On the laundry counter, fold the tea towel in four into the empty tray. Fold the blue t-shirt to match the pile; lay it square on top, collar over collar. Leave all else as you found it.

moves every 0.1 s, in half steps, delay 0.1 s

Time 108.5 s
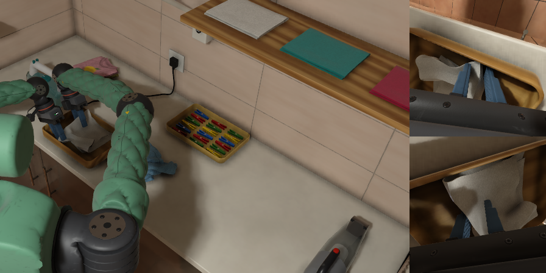C543 R403831607530590468570456443024e465743530 L387831587536590475430544557024e274756517

hold
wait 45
R506496494 L505496497
hold
L505496497
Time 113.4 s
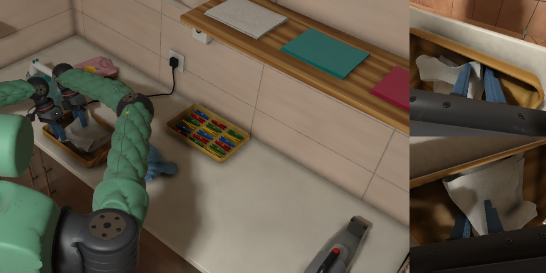C543 R404831607530590468570456443024e466743530 L387831587536590475430544557024e275756517

hold
hold
hold
R496488502 L495488503
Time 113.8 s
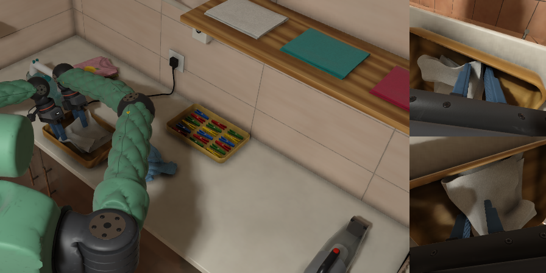C543 R404831607530590468570456443024e465743530 L387831587536590475430544557024e275756517

R490476507 L489476508e508490507
R484456513 L482456512
R482442517 L478440514501500502500
R485430515505500504500 L481430510505500504500
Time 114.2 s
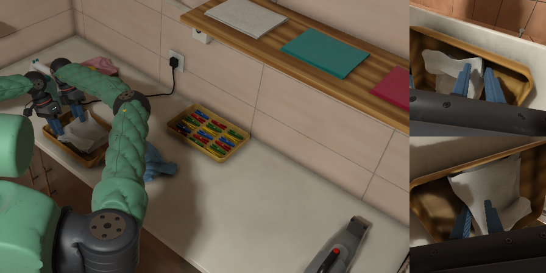C543 R400823611530590468570456443024e460740530 L383822590536590475430544557024e273751517

R496428509509500509500 L488430502507500510500
R508432502513500516500 L499430494513500516500e509456513
R515430499517500523500 L505428488519500522500e509448513
R524432494517500523500 L512430480520500524500e515450515
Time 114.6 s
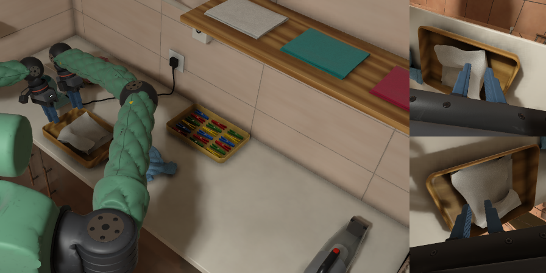C543 R400808612520595477574470440024e473730531 L382808590526595484426530560024e271740517

R525432491519500522500 L514434476517500523500e517456514
R519450490513500516500 L512452480511500517500e522468515
R516468491508500511500 L510468485507500510500
R506488494 L505484493
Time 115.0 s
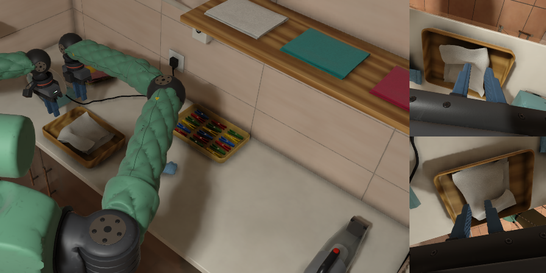C543 R405797611508599487577486438024e490723528 L384797586514599494423515562024e272730518

L501496497501500502500
R501496497 L501498497
hold
hold
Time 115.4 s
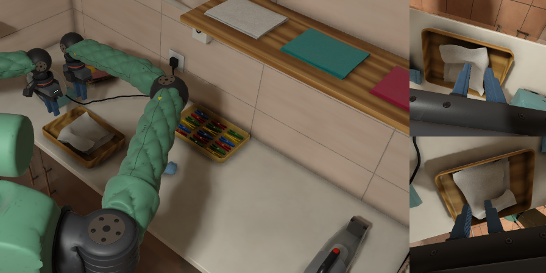C543 R405797611508599487577486438024e491723528 L384797586513599494423514562024e272730519

hold
R504496495
R505496497 L503496496
R504496498
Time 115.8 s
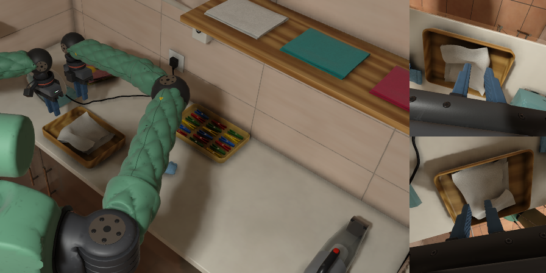C543 R405797610508599487577486438024e491723528 L385797585513599494423514562024e272730519

hold
hold
hold
R506494494500498500540 L504494498500500500540
R511492492501496502540 L504490503501498502540
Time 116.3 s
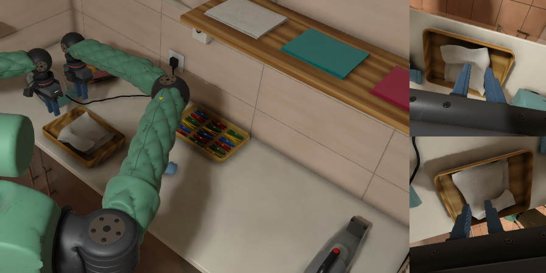C543 R405797611508599487577486438024e492723528 L385797585513599494423514562024e272730519

R519486485501492502540 L502484508503496501540
R528482480501486502532 L502480512504496500540
R537476476502480504500 L502472517507496501540
R547472470502476504500 L503466523508494502538
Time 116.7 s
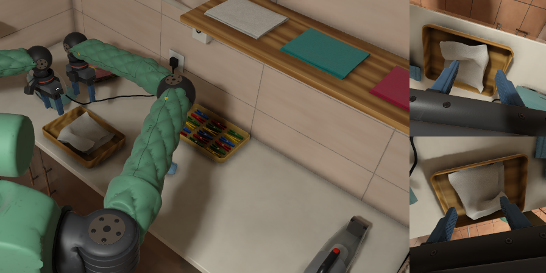C543 R410794608508599489582487444080e500720526 L385794588513599497421512561083e273728519

R554470462502472504500 L505462531510492501500
R561470458503468505500 L505462538511490503500
R567470455503466505500 L506462540511490503500e529482516
R568472454503466505500e568492470 L508462541513490502500
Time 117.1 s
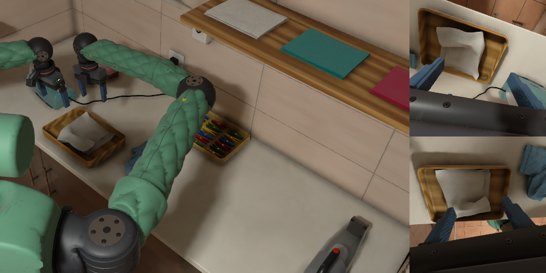C543 R422788600506600493593492464080e517717520 L385786596511599505417507556110e275724521

R567478452502466504500 L506466545513488502500
R567482452502466504500 L507470546513488502500
R566490453500466504500 L508476548512490501500
R567494452500466504500 L510478547511490499500
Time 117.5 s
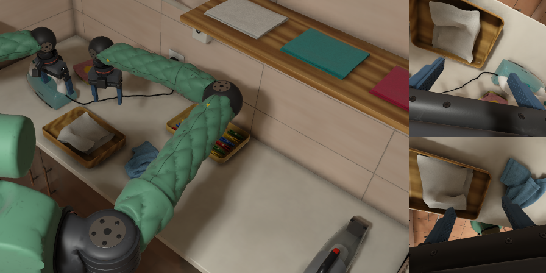C543 R437784590505600497599495489080e535715510 L387780606509599514413501549110e280720523

R568498449501466502500 L511480551512488496500
R568498449501466502500 L514480551513488495500
R567498448499466503500 L513482554515490494500e540502519
R567498448499466503500e557508453 L513482557515490494500
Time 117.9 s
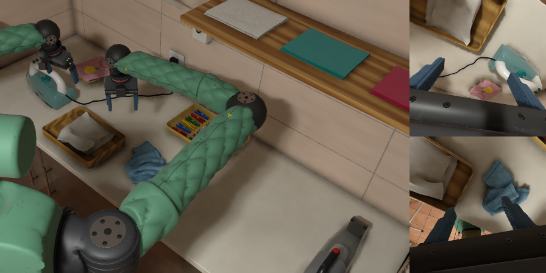C543 R452784579503600499599497516080e551716499 L389776618510597524409499542110e285719525

R565498449499466503500 L513482557513488495500
R567500448499466503500 L515484558512488493500
R567504448501466502500 L516488559512488493500
R564502450501468502500 L515488560513490495500
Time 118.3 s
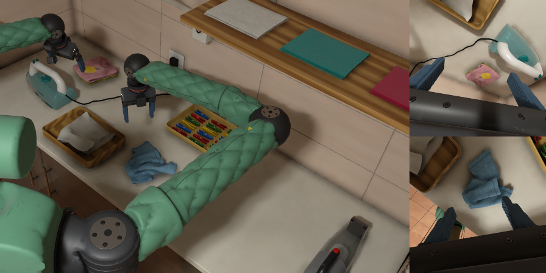C543 R467785568501600499591499541080e565717485 L393773631512593533406500533110e292720528

R557502453500470500500 L514490556512490496500
R549504460498474501500 L512494548510490497500e553508519
R536502467498480501500 L507496537509494495500
R529500473500484500500 L505494529507496496500
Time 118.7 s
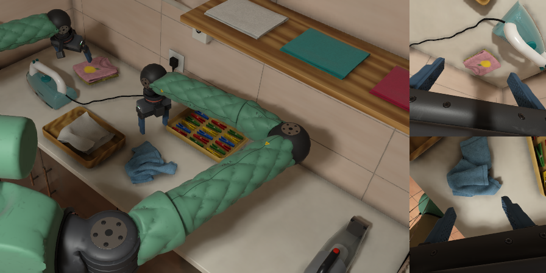C543 R479786559500600500580500560080e574719474 L396772644512590541404500526110e299720531

R517498482500490500500 L503496519505496497500
R511498487500494500500 L501496511
L497496504
hold
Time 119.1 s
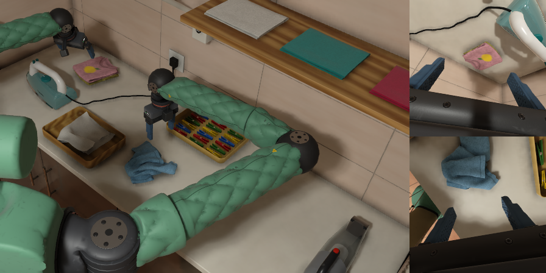C543 R483787555500600500575500566080e577720470 L397772648512589544403501525110e301721532

hold
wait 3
R495498498 L495498498
R493498499 L492498498
L492498498
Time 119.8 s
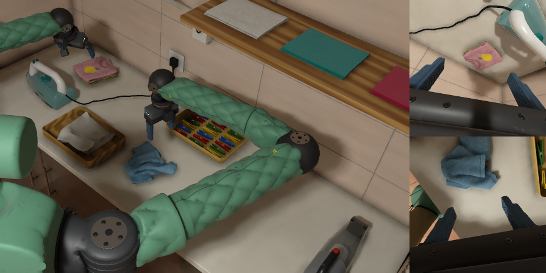C543 R483787556500600500576500565080e576720471 L397772648512589544403501525110e300721532

hold
R496496497
hold
hold
R497496499501500502500
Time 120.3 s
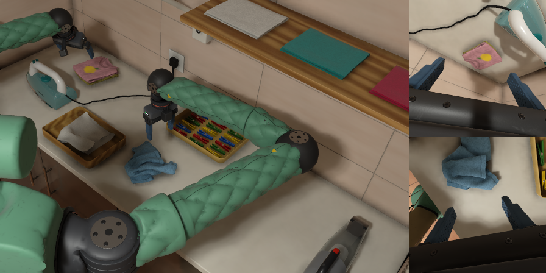C543 R483787556500600500576500565080e576720471 L396772648512589544403501525110e300721532

R495496498500502504500
R493496499501506506500
R491496500500508509500
R489496501499508512500e497508506
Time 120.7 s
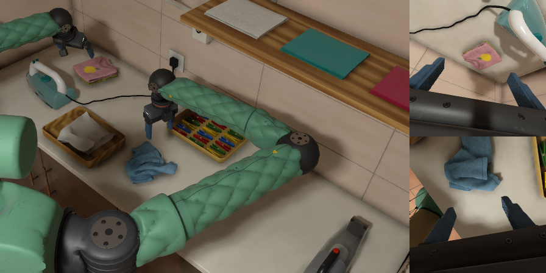C543 R482787556495600500578504563080e577721470 L396772648512589544403501525110e300721532

R486496503501510515500e499510503
R483496502503514519500e500512500
R481496503502516521500
R480494504502516524500
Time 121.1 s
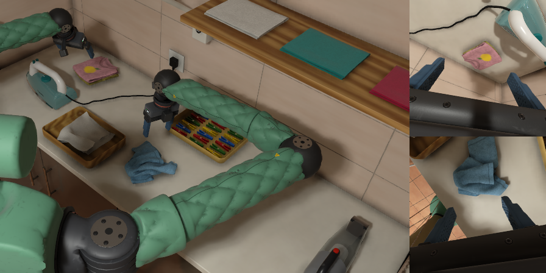C543 R479786557482598503582514555080e579722467 L396772648512589544403501525110e300721532

R479494507503518526500
R479494507502520529500
R478494505502520529500
R477492508504520528500
